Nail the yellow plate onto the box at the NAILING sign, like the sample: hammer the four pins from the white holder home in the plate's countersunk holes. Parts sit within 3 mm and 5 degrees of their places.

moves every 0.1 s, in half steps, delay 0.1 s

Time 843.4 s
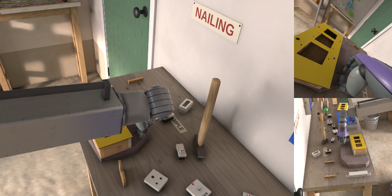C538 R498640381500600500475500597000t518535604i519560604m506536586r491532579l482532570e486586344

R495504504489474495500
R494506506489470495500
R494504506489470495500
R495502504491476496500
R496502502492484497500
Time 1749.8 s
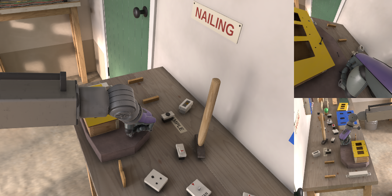C538 R494644382489599497559509581000t517542602i520551601m507533578r492529570l484530561e462588352

Rm500499496r500499496l500500498
hold
Rm500500497r500500497l500501499
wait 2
R500500500m500501498r500501497l501500500
R498500499502498501500
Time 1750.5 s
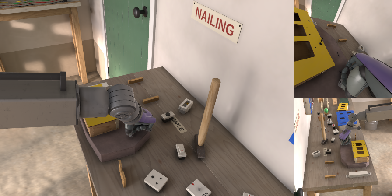C538 R494644382489599497558509581000t517542602i520551601m507532572r492528566l483531557e462588352

R498498499
R499494497
R499490497
R499488497m500500499
R498492499
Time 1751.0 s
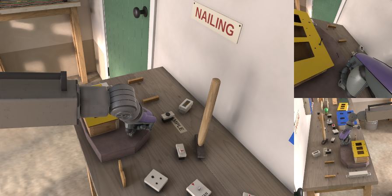C538 R494643382489599497558509581000t517542602i520551602m507533571r492529564l483531557e463588352

hold
hold
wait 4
R498492499t502509495i502492494m500500501l500500502
R498488499t502514491i503487490
R498484499t502515490i503487489l500500501
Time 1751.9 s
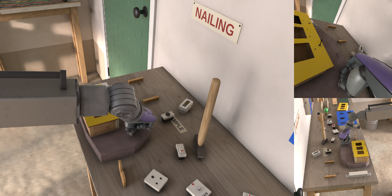C538 R494642382489599497558509581000t517542602i520551602m507533570r492529564l483531557e463587352

R501486498i504486488
Rt503515489m500500499
R498496499l501500500
hold
R498498499
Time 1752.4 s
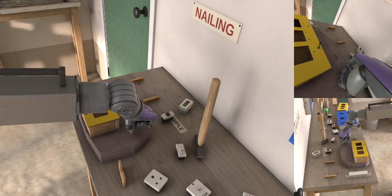C538 R494640382489599497558509581000t517543602i520551602m507533570r492529564l483531557e463585352

hold
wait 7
R498484499
R498468499
R498444499
R497426501499500497500
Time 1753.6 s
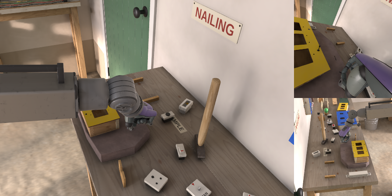C538 R494636382489599497558509581000t517543602i520551602m507533570r492529564l483531557e463582352

R489418505493500488500
R480424513488500478500
R471444519485500471500
R467460521483498467500
R467470521480498465500
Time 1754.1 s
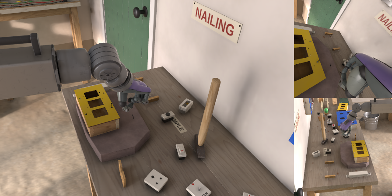C538 R491620385504599489559506581000t517543602i520551602m507533570r492529564l483531557e454568356

R466474523481498464500
R467476524481500464500
R467478524481500464500
R467480524480498465500
R465486527480498465500
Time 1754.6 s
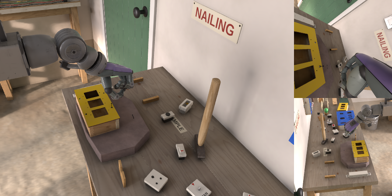C538 R484613390534590473560502580000t517543602i520551602m507533570r492529564l483531557e433566367

R465494532477500466500
R464500536477500466500
R465506542477500466500
R464512543477500466500
R465514546476500467500
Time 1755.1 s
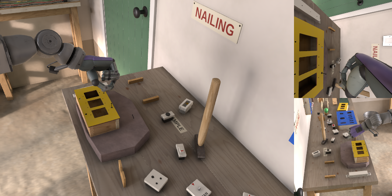C538 R476612399558570458559500580000t517543602i520551602m507533570r492529564l483531557e415572379

R466516545476500467500
R469518544474500466500
R472518539473498468500
R477520535473498468500
R482522531474500471500
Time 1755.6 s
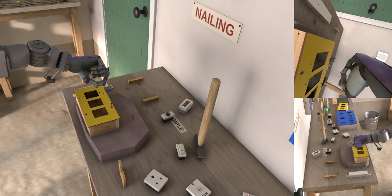C538 R469616410573541446559501581000t517543602i520551602m507533570r492529564l483531557e401586394

R485520526478500476500
R490514519483500482500
R495508508491500489500
hold
hold
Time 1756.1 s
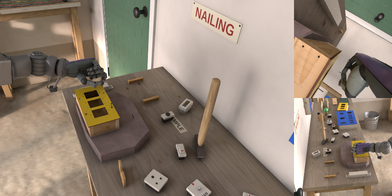C538 R467619415579519441559503580000t517543602i520551602m507533570r492529564l483531557e396598403

hold
hold
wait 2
R499506497501500498500
R501512496501500496500
R502518497499500494500
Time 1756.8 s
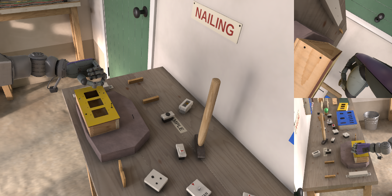C538 R467620415579519441559503580000t517543602i520551602m507533570r492529564l483531557e396598403

R502516497501500496500
R502510497
hold
hold
hold
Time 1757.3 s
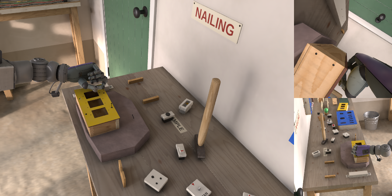C538 R467623415579517441559501580000t517543602i520551602m507533570r492529564l483531557e397603403

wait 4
R498498499
hold
hold
hold
R501520498
